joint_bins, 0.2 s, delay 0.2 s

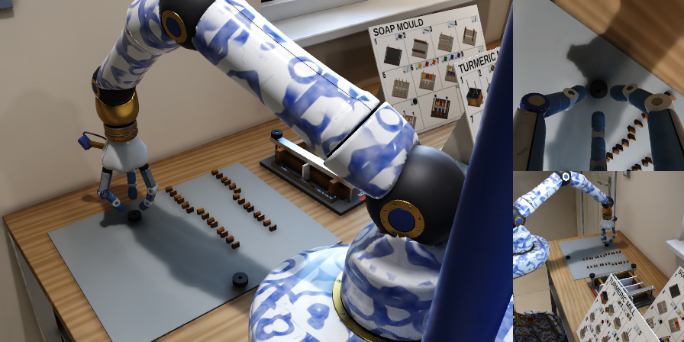R joints -12 56 -15 76 17 50 90, 622 27 53, 0 0 -100, -14 -99 0, 34, tips 0 -25 147, 22 12 146, -22 12 147. Torso joints 507. Base. Camera -131 470 662, 57 -62 -54, -73 -68 1

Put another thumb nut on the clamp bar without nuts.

128 133 129 127 129 124 128 61 128 128 128 128 128 128 128 128 128 128 128 128 128
